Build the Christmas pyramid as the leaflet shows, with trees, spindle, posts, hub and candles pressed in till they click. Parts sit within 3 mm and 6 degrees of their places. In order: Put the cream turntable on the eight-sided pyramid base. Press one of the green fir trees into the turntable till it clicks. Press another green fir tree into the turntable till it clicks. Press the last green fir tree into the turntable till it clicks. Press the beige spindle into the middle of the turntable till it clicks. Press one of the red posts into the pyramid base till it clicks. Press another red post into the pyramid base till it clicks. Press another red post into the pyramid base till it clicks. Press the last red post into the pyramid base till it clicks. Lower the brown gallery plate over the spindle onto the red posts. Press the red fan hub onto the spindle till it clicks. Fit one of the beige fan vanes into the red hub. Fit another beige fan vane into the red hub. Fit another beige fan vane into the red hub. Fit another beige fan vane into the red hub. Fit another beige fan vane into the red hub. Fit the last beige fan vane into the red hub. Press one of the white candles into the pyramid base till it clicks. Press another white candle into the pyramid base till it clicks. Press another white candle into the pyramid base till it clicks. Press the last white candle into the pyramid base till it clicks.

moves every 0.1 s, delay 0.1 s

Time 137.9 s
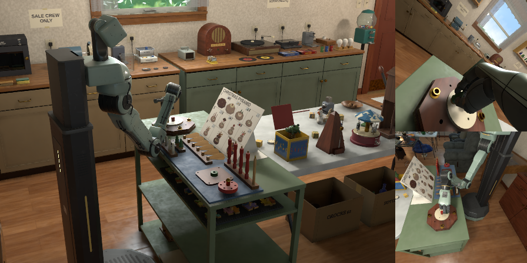C522 R457725847503598519471483594005t519544648i531569651m508567649r487552567e442730750

Rt502519493i498487495m500491496
Rt501508497i499495498m500496498
Rt500499500i499500500m500501500
Ri499501500
Ri499501500m500501500
Rt500499500i500501500m500501500
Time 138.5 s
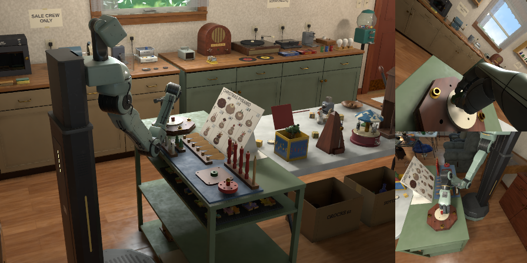C522 R457725847503598519471483594008t518542648i531570651m508568650r487552567e442730750

Rt500498500i500502500m500503500
Rt501494500i500506499m500507500r500499502
Rt501490500i500513499m500512500r500498506
Ri500509499m500509500r500499507
Rt500496500i500504499r500499506
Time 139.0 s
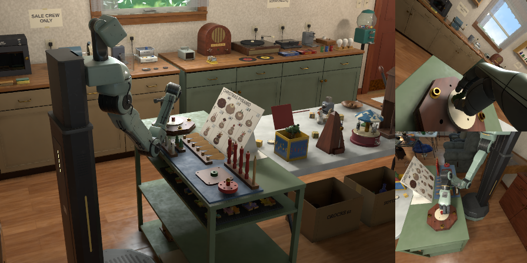C522 R457725847503598519471483594020t519536648i531577650m508575649r487551569e442730750

Ri500499500r500499506
Rr500498505
R500498500499500500500r500499504
R500495500t500500501i500499500r500499502
